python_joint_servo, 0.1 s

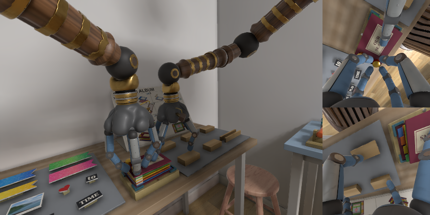R joints -9 58 -101 86 57 -81 61, 409 255 856, 3 -3 -100, 76 64 0, 105, tips 0 -63 179, 153 0 151, 0 62 179, -146 0 158. L joints 107 77 -139 133 44 -67 131, 278 435 887, 0 -1 -100, -2 -100 1, 32, tips 0 26 179, 25 0 178, 0 -25 179, -25 0 179. Torso joints 508. Base. Camera -126 466 1125, 94 -29 -19, -31 -95 -8
right.servo_j([-0.165, 1.010, -1.754, 1.494, 0.991, -1.406, 1.072])
right.gripper.move(0.105)
right.move_thumb(0.000, -0.063, 0.179)
right.move_index(0.153, 0.000, 0.151)
right.move_middle(0.000, 0.062, 0.179)
right.move_ring(-0.146, 0.000, 0.158)
left.servo_j([1.864, 1.348, -2.422, 2.328, 0.773, -1.178, 2.282])
left.gripper.move(0.032)
left.move_thumb(0.000, 0.026, 0.179)
left.move_index(0.025, 0.000, 0.178)
left.move_middle(0.000, -0.025, 0.179)
left.move_ring(-0.025, 0.000, 0.179)
torso.move(0.508)
base.move(0.000, 0.000, 0.000)

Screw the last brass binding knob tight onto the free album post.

right.servo_j([-0.173, 1.011, -1.757, 1.486, 0.988, -1.410, 1.075])
right.gripper.move(0.106)
right.move_index(0.155, 0.000, 0.147)
right.move_ring(-0.145, 0.000, 0.158)
left.servo_j([1.863, 1.339, -2.432, 2.319, 0.754, -1.176, 2.602])
left.gripper.move(0.027)
left.move_thumb(0.000, 0.022, 0.179)
left.move_index(0.023, 0.000, 0.178)
left.move_middle(0.000, -0.022, 0.179)
left.move_ring(-0.022, 0.000, 0.179)
torso.move(0.510)
